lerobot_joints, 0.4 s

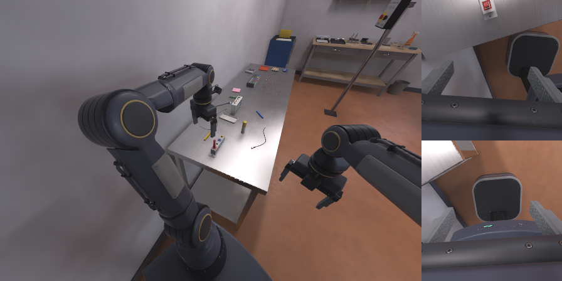R joints -40 28 5 88 -17 79 50, 376 28 1126, 0 0 -100, 0 -100 0, 110. L joints 24 -4 -2 90 -18 85 -26, 321 444 1158, 0 0 -100, 0 -100 0, 110. Torso joints 540. Base. Camera 26 63 1556, 47 53 -71, 75 -66 0
{"right_j1.pos": -40.2, "right_j2.pos": 27.5, "right_j3.pos": 5.2, "right_j4.pos": 88.2, "right_j5.pos": -16.7, "right_j6.pos": 79.4, "right_j7.pos": 50.3, "right_grip.pos": 100, "left_j1.pos": 24.1, "left_j2.pos": -3.9, "left_j3.pos": -1.7, "left_j4.pos": 90.4, "left_j5.pos": -18.2, "left_j6.pos": 84.7, "left_j7.pos": -25.6, "left_grip.pos": 100, "t1.pos": 539.9, "forward.pos": 0.0, "left.pos": 0.0, "turn_left.pos": 0.0}

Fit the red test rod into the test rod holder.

{"right_j1.pos": -40.2, "right_j2.pos": 27.5, "right_j3.pos": 5.2, "right_j4.pos": 88.2, "right_j5.pos": -16.7, "right_j6.pos": 79.6, "right_j7.pos": 50.3, "right_grip.pos": 100, "left_j1.pos": 24.4, "left_j2.pos": -5.5, "left_j3.pos": -2.2, "left_j4.pos": 93.1, "left_j5.pos": -17.3, "left_j6.pos": 80.4, "left_j7.pos": -24.6, "left_grip.pos": 64, "t1.pos": 539.9, "forward.pos": 0.0, "left.pos": 0.0, "turn_left.pos": 0.0}
